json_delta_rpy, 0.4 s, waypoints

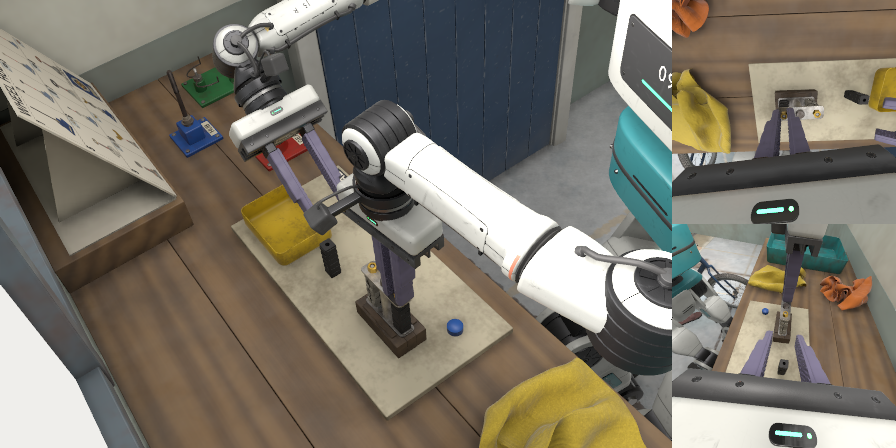R 552 -123 155, -24 75 -62, 95 30 0, 40. L 505 23 129, 0 0 -100, 41 -91 0, 13. Camera 635 570 876, -8 -67 -73, -95 27 -14

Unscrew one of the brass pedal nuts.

{"right": {"position": {"x": 0.1, "y": 0.5, "z": 0.1}, "rotation": {"roll": -0.1, "pitch": 0.0, "yaw": 0.0}}, "left": {"position": {"x": 0.3, "y": -0.3, "z": 0.2}, "rotation": {"roll": -0.1, "pitch": -0.1, "yaw": 48.5}, "grip": 0.00}}
